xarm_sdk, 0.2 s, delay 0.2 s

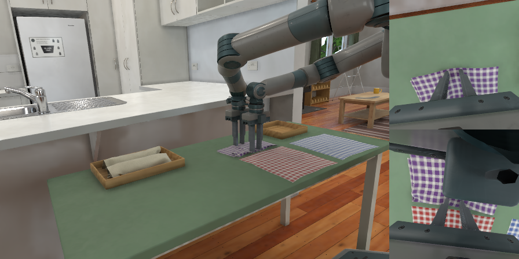R 563 179 16, 1 0 -100, 1 -100 0, 32. L 674 179 16, 0 0 -100, 1 -100 0, 30. Base. Camera -260 1013 413, 82 -51 -25, -54 -84 -5
right.set_servo_cartesian([563.0, 179.3, 16.0, -180.0, -0.4, 0.7])
right.set_gripper_position(212)
left.set_servo_cartesian([674.5, 179.5, 15.9, 179.8, -0.1, 0.7])
left.set_gripper_position(200)
base.move(0.0, 0.0, 0.0)

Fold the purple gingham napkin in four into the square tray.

right.set_servo_cartesian([563.0, 178.2, 13.1, -180.0, -0.4, 0.6])
left.set_servo_cartesian([674.5, 179.9, 13.1, 179.8, -0.1, 0.7])
base.move(0.0, 0.1, 0.0)
